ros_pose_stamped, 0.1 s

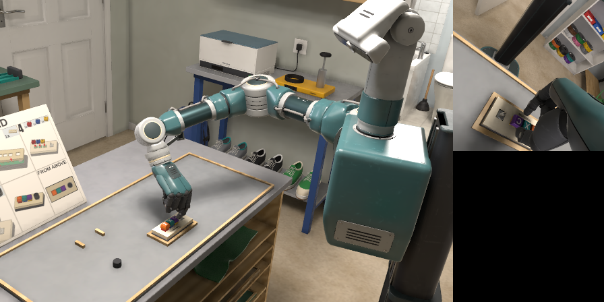R 497 -92 66, 8 4 -100, -95 31 -6, 12, tips 16 28 124, 16 64 126, 7 45 63, -10 42 56, -22 42 51. Base. Camera 90 878 762, 25 -87 -43, -95 -31 8
pose: {position: {x: 0.4966, y: -0.0915, z: 0.0662}, orientation: {x: -0.588, y: 0.808, z: -0.005, w: 0.045}}
gripper: {position: 0.0116}
thumb: {thumb_x: 0.0162, thumb_y: 0.0277, thumb_z: 0.1244}
index: {index_x: 0.0160, index_y: 0.0641, index_z: 0.1257}
middle: {middle_x: 0.0067, middle_y: 0.0445, middle_z: 0.0634}
ring: {ring_x: -0.0102, ring_y: 0.0423, ring_z: 0.0563}
little: {little_x: -0.0219, little_y: 0.0419, little_z: 0.0514}
base: {forward: 0.0000, left: 0.0000, turn_left: 0.000}

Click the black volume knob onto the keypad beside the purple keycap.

pose: {position: {x: 0.5031, y: -0.0708, z: 0.0802}, orientation: {x: -0.515, y: 0.849, z: -0.023, w: 0.117}}
gripper: {position: 0.0284}
thumb: {thumb_x: 0.0152, thumb_y: 0.0157, thumb_z: 0.1244}
index: {index_x: 0.0150, index_y: 0.0771, index_z: 0.1257}
middle: {middle_x: 0.0067, middle_y: 0.0435, middle_z: 0.0714}
ring: {ring_x: -0.0103, ring_y: 0.0402, ring_z: 0.0633}
little: {little_x: -0.0219, little_y: 0.0409, little_z: 0.0554}
base: {forward: 0.0000, left: -0.0001, turn_left: 0.000}
